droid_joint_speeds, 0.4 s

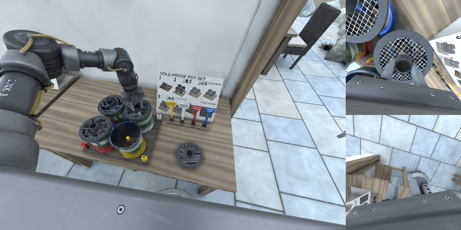R joints 113 9 103 101 69 20 44, 411 -578 341, 0 0 -100, -91 -42 0, 26. L joints 96 31 -118 87 -66 6 -1, 568 285 194, 0 0 -100, 55 -84 0, 41. Torso joints 825. Base. Camera 123 11 752, 60 9 -80, 14 -99 0

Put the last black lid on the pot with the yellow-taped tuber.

[0.00, 0.00, 0.00, 0.01, 0.00, 0.00, -0.01, 0.77, 0.03, 0.01, 0.01, 0.03, -0.03, 0.01, 0.02, 0.49, 0.000, 0.000, 0.000, 0.000]
